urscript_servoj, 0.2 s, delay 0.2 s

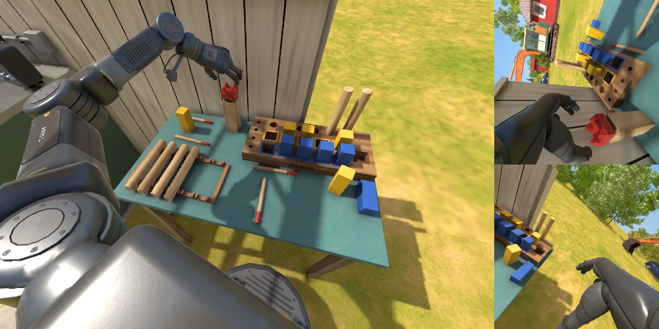R joints 69 87 -41 126 84 -67 26, 418 -331 333, 17 5 -98, 95 25 18, 96, tips 15 -12 123, 23 106 124, 6 106 125, -10 40 67, -21 39 60. L joints 81 67 -66 74 111 -59 -89, 594 438 257, 56 14 -81, -25 97 -1, 70, tips 15 -4 124, 24 -89 126, 7 -89 126, -10 -40 66, -21 -39 60. Torso joints 261. Base. Head 31 50. Camera 90 39 601, 50 33 -80, 51 -86 -3
servoj([1.1959, 1.5271, -0.7150, 2.1982, 1.4576, -1.1658, 0.4611]) # right
rq_move(0) # right
set_thumb([0.015, -0.012, 0.123]) # right
set_index([0.023, 0.106, 0.124]) # right
set_middle([0.006, 0.106, 0.125]) # right
set_ring([-0.010, 0.040, 0.067]) # right
set_little([-0.021, 0.039, 0.060]) # right
servoj([1.4130, 1.1752, -1.1541, 1.2837, 1.9422, -1.0311, -1.5545]) # left
rq_move(69) # left
set_thumb([0.015, -0.004, 0.124]) # left
set_index([0.024, -0.089, 0.126]) # left
set_middle([0.007, -0.089, 0.126]) # left
set_ring([-0.010, -0.040, 0.066]) # left
set_little([-0.021, -0.039, 0.060]) # left
set_torso([0.261])
set_base([0.000, 0.000, 0.0000])
set_head([0.5335, 0.8760])

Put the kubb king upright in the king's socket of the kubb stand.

set_middle([0.005, 0.106, 0.125]) # right
servoj([1.3688, 1.1608, -1.1524, 1.2522, 1.9515, -1.0104, -1.5945]) # left
set_base([0.000, 0.000, -0.0004])
